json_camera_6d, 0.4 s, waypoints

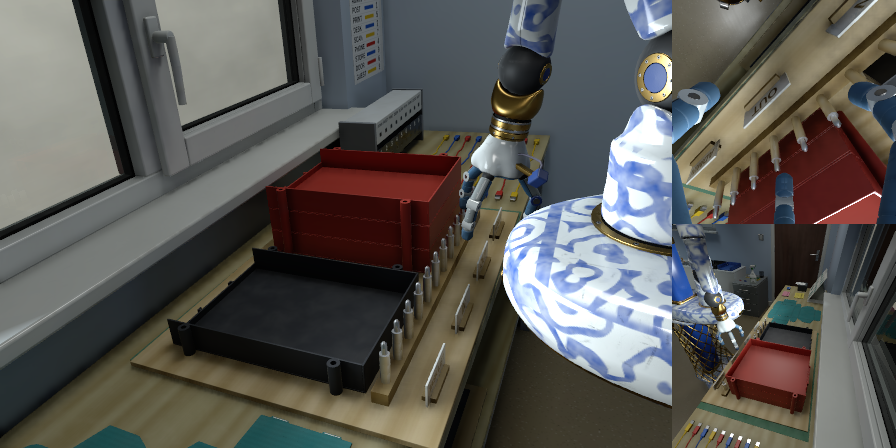R 255 -8 903, -9 88 47, -98 -16 11, 113, tips 0 -65 147, 56 32 147, -56 33 147. Base. Camera 519, -8 -90 -42
{"arm": {"position": [0.255, -0.008, 0.903], "rotation": [-0.173, 0.453, -0.874, -0.981, -0.162, 0.111], "gripper": 0.113, "thumb": [0.000, -0.065, 0.147], "index": [0.056, 0.032, 0.147], "middle": [-0.056, 0.033, 0.147]}, "base": [0.000, 0.000, 0.000]}

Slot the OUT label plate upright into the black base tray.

{"arm": {"position": [0.292, 0.045, 0.944], "rotation": [-0.415, 0.418, -0.808, -0.904, -0.295, 0.311], "gripper": 0.114, "thumb": [0.000, -0.065, 0.147], "index": [0.056, 0.033, 0.147], "middle": [-0.056, 0.033, 0.147]}, "base": [0.000, 0.000, 0.000]}
